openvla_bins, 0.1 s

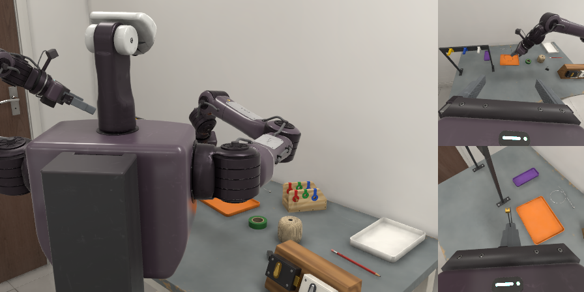R -80 43 1654, -14 58 80, 97 -8 23, 0. L -387 -118 1413, 71 38 59, 52 29 -81, 110. Base. Camera 777, 0 -95 -32

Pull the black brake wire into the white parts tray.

128 128 128 128 128 128 0 128 128 128 128 128 128 255 128 128 128
